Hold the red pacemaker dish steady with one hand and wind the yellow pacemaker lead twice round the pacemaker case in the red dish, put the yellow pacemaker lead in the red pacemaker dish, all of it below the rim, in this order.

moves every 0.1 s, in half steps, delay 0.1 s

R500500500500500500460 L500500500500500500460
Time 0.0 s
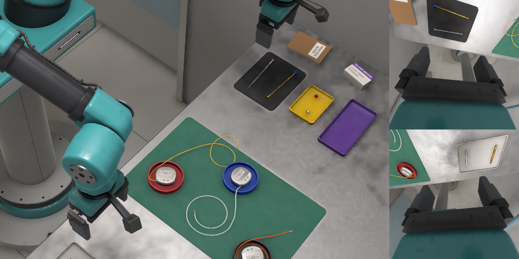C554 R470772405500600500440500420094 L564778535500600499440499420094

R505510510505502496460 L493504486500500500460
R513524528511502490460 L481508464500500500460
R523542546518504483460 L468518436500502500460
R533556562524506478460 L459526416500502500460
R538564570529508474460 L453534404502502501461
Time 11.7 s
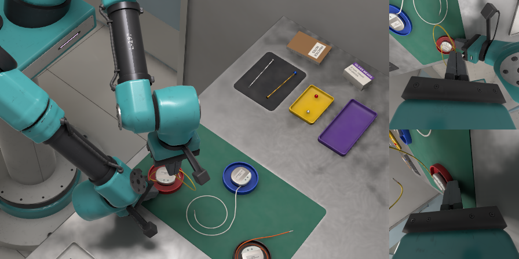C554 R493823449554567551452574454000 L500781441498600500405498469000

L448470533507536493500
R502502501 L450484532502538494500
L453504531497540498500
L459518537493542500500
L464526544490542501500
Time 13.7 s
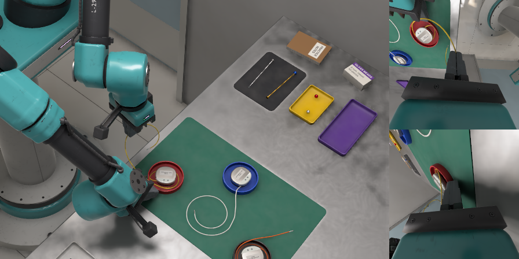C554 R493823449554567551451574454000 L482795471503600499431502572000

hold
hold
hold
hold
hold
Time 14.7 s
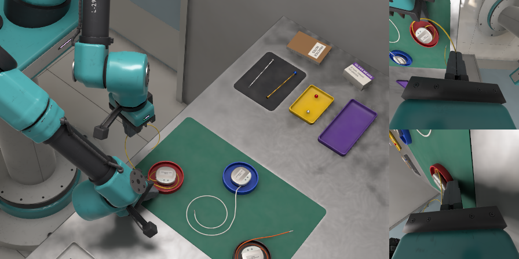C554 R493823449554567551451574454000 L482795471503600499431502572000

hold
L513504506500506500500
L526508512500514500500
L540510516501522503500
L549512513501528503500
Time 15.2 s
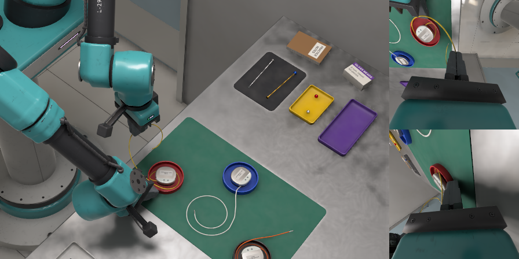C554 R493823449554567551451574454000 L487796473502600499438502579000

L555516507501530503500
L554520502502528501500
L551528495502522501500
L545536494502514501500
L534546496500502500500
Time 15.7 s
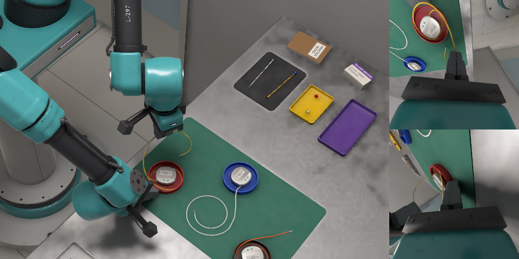C554 R493823449554567551451574454000 L501803473500600500457500590000

L524550499500492500500
L517556507500484500500
L511556512498478499500
L508554520498476499500
L512546525500478500500
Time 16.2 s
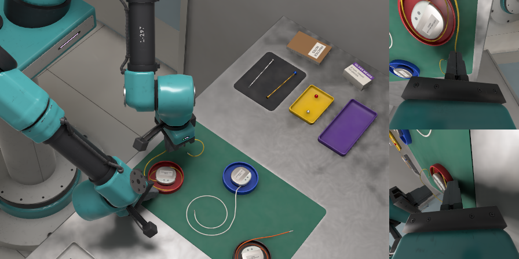C554 R493823449554567551451574454000 L505818475500600500444500583000

L519536526500486500500
L524524525500492500500
L523512520
L519506515500500500518
hold
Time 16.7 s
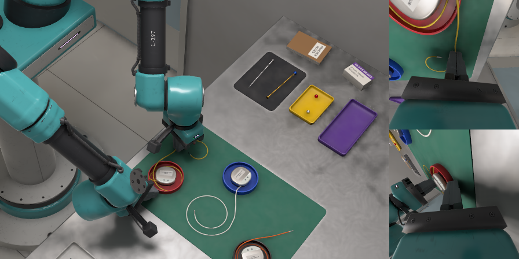C554 R493823449554567551451574454000 L511824481500600500438500579011

hold
L500500500
L502498501
L500486500
L500472500
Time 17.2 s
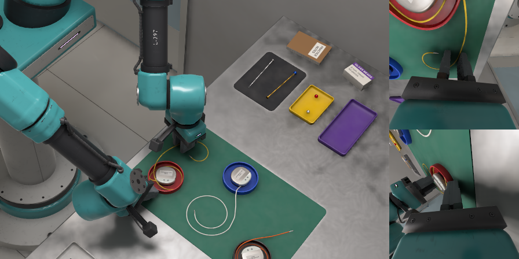C554 R493823449554567551451574454000 L511821481500600500438500579018

L500454500
L500446500
L500464500
L500488500
hold
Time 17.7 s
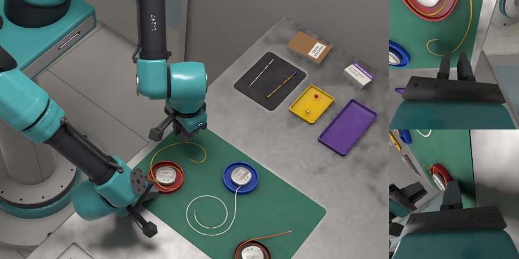C554 R493823449554567551451574454000 L511813481500600500438500579018

R500504500
hold
R502502501
hold
L500500500500494500500
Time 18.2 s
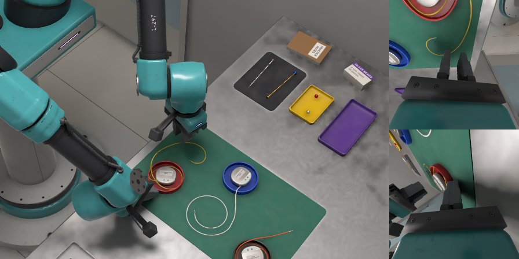C554 R493823449554567551451574454000 L511813481500600500438500579018

L502500501500476500500
L503500502499456502500
L505498503499434502500
L503498502501418503500
L503500499499412504500
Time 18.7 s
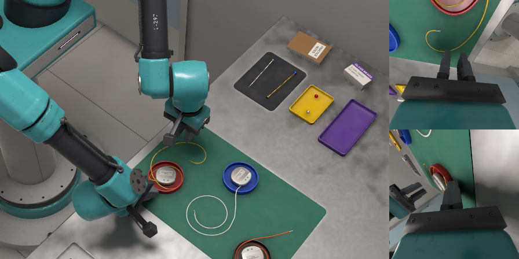C554 R493823449554567551451574454000 L512813482498600499409499541018

L502500497499412504500
L501500496501410506500
L500500493501410506500
L502500487501412506500
L503498485502412508500
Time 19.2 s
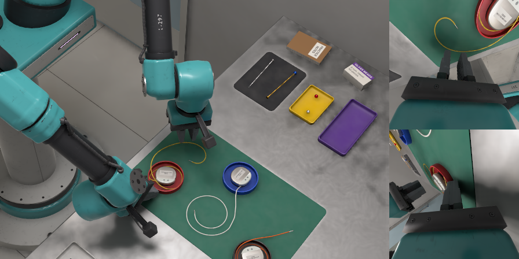C554 R493823449554567551451574454000 L512813480495600496409494459018

R502504501 L504500483502412508500
L508502481502412508500
R500502500 L509506479502412511500
L513506477504412512500
L514508475506412513500
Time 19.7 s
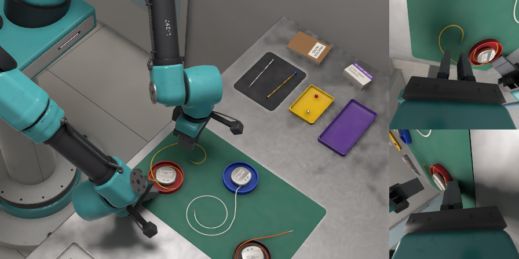C554 R493823449554567551451574454000 L515813474489599492479490403018

R502502501 L516510475507412514500
L518514476507412514500
L520516477507416514500
L515522481507432512500
L510526488507450507500
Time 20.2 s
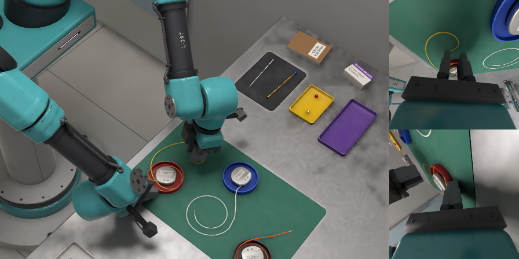C554 R493823449554567551451574454000 L519817468483598488547497412018

L503524495505472503500
L503518499502488501500
L500508500500496500500
L500504500
hold
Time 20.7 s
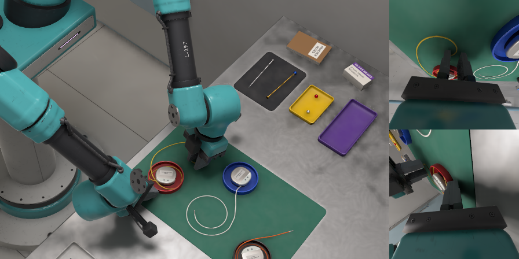C554 R493823449554567551451574454000 L519821468483598488558500419018

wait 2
L501500498
hold
L501504498
L500508500
L500510500
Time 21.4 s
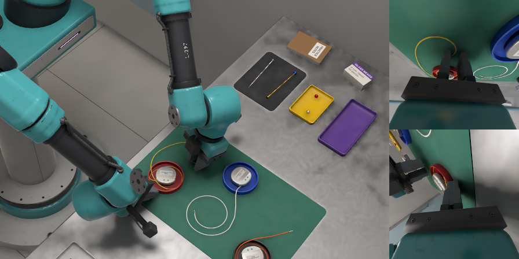C554 R493823449554567551451574454000 L519823467483598488558500419018

L500510500
L500508500
L500500500
hold
hold
R502504501
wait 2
L502502501
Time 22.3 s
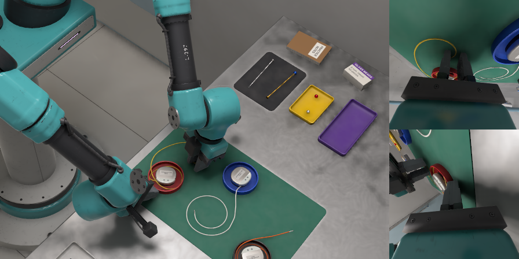C554 R493823449554567551452574454000 L519823467483598488558500419018

L502504501500500500482
hold
R500502500
L499504502
hold
L499496502
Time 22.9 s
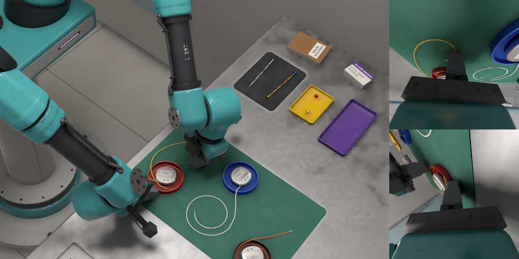C554 R493823449554567551452574454000 L520823467484598488558500419000

L499488502
L500474500
L500466500
L500476500
hold
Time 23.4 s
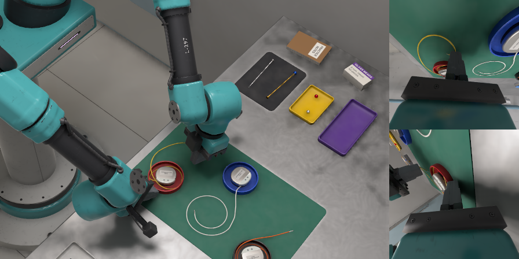C554 R493823449555567551451574454000 L520817467483598488558500419000

hold
hold
hold
hold
L501488498496508495500
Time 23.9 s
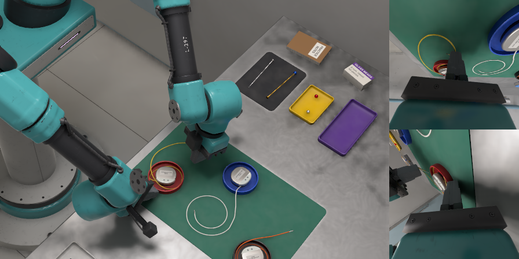C554 R493823449555567551451574454000 L520817467483598488558500419000

L503474495493518488500
L507456486491528485500
L512448474490536482500
L509444465493536486500
L500450457497530493500
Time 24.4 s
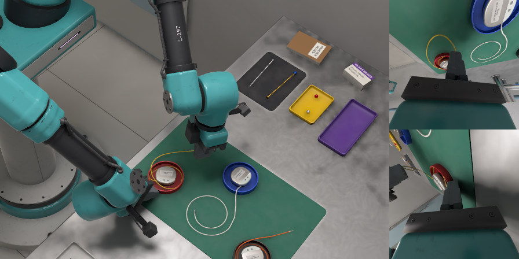C554 R493823449554567551451574454000 L521804461493598484532487406000

L487454454499526497500
L476458456500522500500
L465460455500520500500
L459462461499522497500
L452462471498530496500
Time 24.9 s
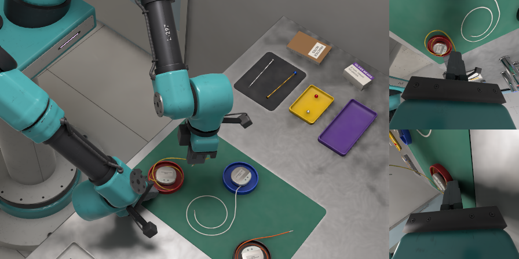C554 R493823449554567551451574454000 L514794450491599485513487402000

L449464479494538494500
L450468489491542492500
L455472499489544491500
L462478506489546491500
L467482510490546489500
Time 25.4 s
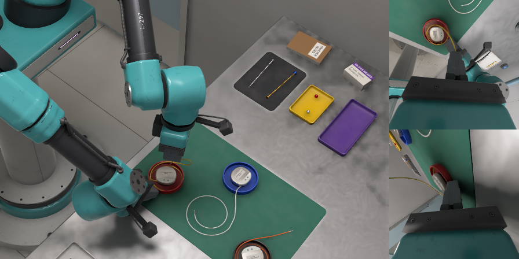C554 R493823449554567551451574454000 L501786448493598481472480406000

L475488510493544488500
L477494509493544488500
L481500507493546488500
L481506507496546488500
R502504501 L482510510499546487500
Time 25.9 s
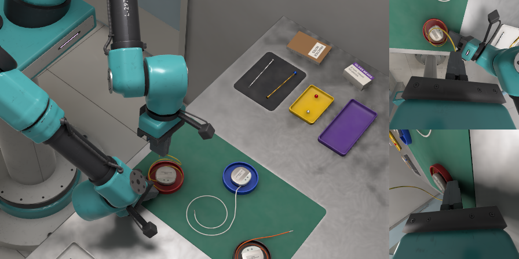C554 R493823449554567551451574454000 L495785451495597478430481431000

L482510510499546487500
R502502501 L485512512499546487500
L486514515499546487500
L488516518499544487500
L490518519502546487500
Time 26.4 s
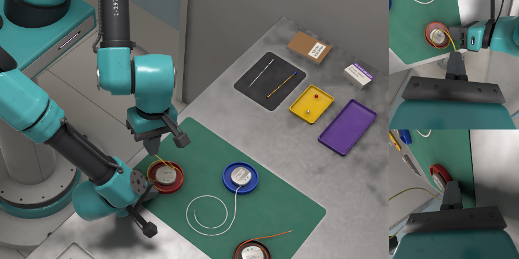C554 R493823449554567551451574454000 L491788454498597478407490464000

L496522521503546488500
L503526521507546490500
L515530522510544492500
L522534521513544494500
L526540519515544495500
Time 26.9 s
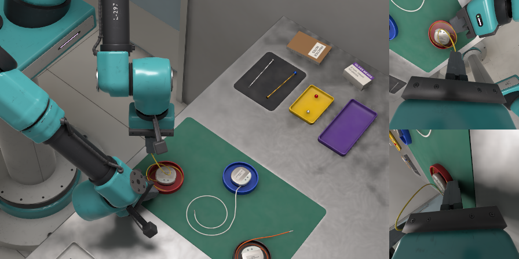C554 R493823449554567551451574454000 L493796460499599486400500506000

L523540515513544494500
L519540510509540497500
L516536508508534498500
L513532506507526497500
L509524504504518498500
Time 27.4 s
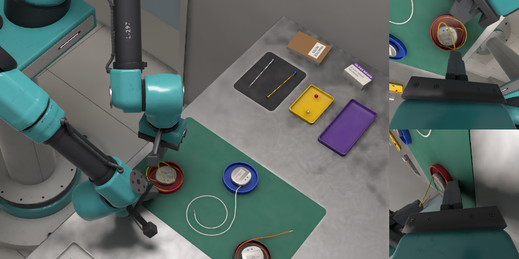C554 R493823449554567551451574454000 L498806463499600495408501540000

hold
L500504500500502500500
L500500500
hold
hold
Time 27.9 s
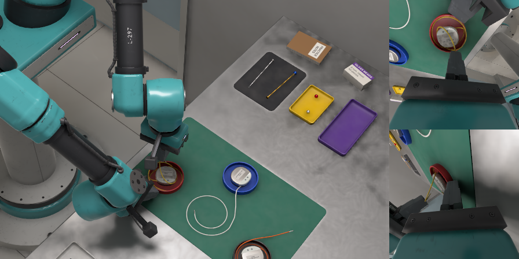C554 R493823449554567551451574454000 L499808463499600496410501543000

hold
hold
L496502502502508501500
L492504505504516501500
L490506508504524501500
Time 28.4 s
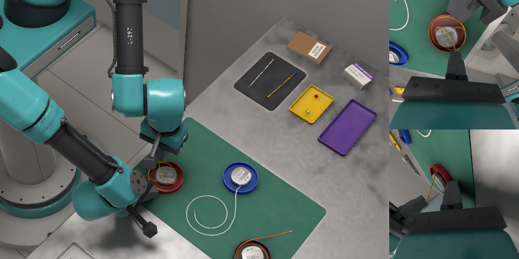C554 R493823449554567551451574454000 L498808464499600498413500549000

L490508512506530502500
L488510514506532502500
L488510514506530502500
L492508516507530500500
L494508520506532499500
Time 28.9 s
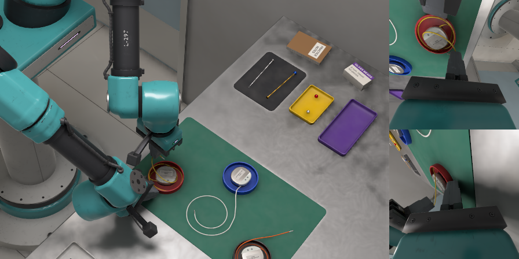C554 R493823449554567551451574454000 L495811468498600504432496573000

L499506523506528499500
L507502526505522496500
L515500522501516491500
L515498517496508488500
L514496512494504487500
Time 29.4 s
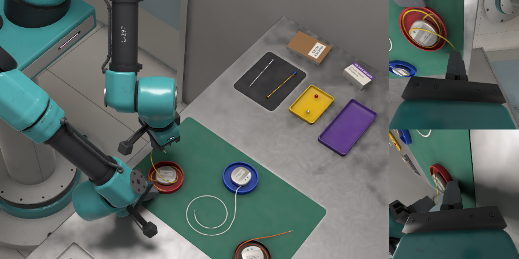C554 R493823449554567551451574454000 L497811473505600505444498583000

L510496507495502490500
L506498502
L502500501
hold
hold
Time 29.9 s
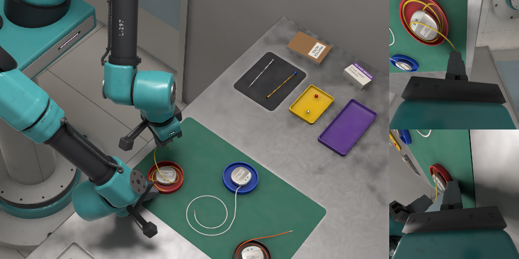C554 R493823449554567551451574454000 L499811474510599503445503583000

hold
hold
L505500496497504501500
L509500494492510502500
L514502490489516502500
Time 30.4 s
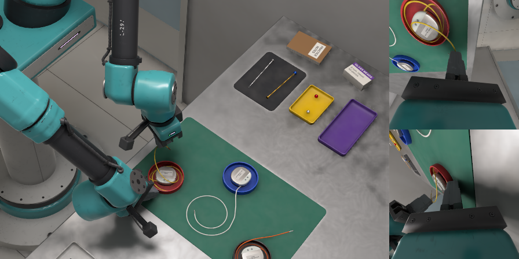C554 R493823449554567551451574454000 L500811474509600500448505585000

L516502487489518502500
L515504484490518501500
L514504483492518502500
L509508482496514499500
L504510483501508498500
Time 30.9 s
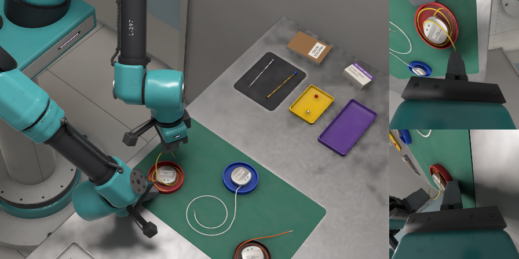C554 R493823449554567551451574454000 L504812469508599491463511592000

L502514482504506498500
L502516487505504496500
L499516490505498496500
L496518495503494495500
L491516499501486496500
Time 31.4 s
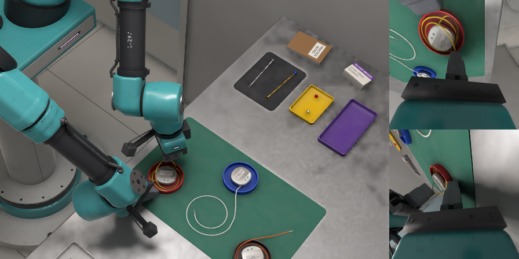C554 R493823449554567551451574454000 L503817466511599495462509592000

L488510500496480495500
L485506497493478496500
L484504495491482496500
L488502490488488497500
L492500487488492497500
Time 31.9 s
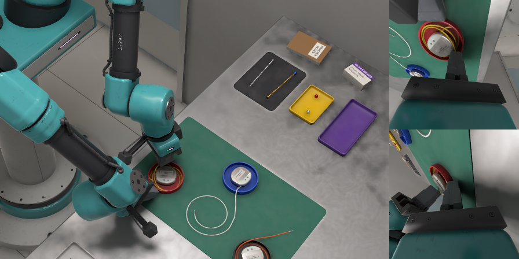C554 R493823449554567551451574454000 L500818465516598490449516584000

L493498488489496498500
L495500492491498499500
L499500494494500501500
hold
hold
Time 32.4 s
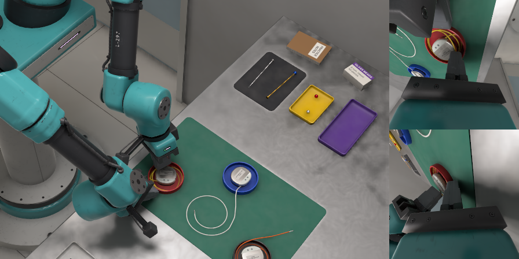C554 R493823449554567551451574454000 L499818463517597484447522582000

hold
L500500500500500500514
hold
hold
hold
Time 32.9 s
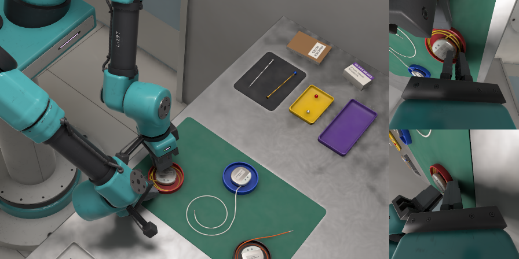C554 R493823449554567551451574454000 L499818463517597484447522582014

L500496500
L502488501
L501478503
L500468507
L501458513
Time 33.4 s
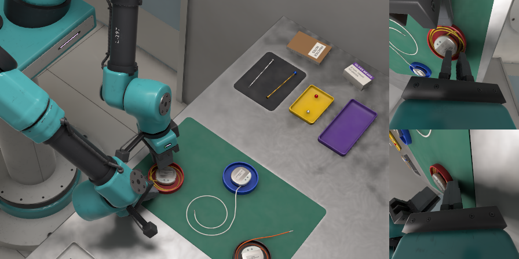C554 R493823449554567551451574454000 L499812464517597484447522582014

L505452515
L503462514
hold
hold
hold
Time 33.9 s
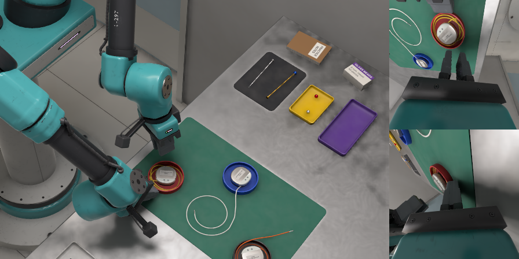C554 R493823449554567551451574454000 L499806466517597484448522582014

hold
L509502504502488508486
L519504508502476518500
L527506510502464525500
L529508510502454533500
L531512511503450535500
